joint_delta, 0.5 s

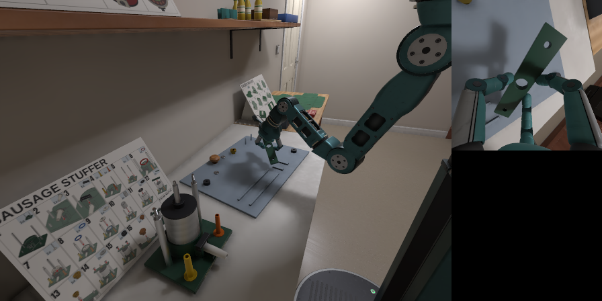R joints 22 14 112 9 -89 118, 483 -212 952, 8 -51 -86, -84 -49 22, 41, tips 0 -34 153, 23 13 151, -22 13 151. Torso joints 729. Base. Camera 238 673 1414, 42 -77 -47, -89 -46 -5

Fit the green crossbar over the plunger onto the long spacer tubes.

R413450569452480351485t500515495i497490497m506488496 B500500500
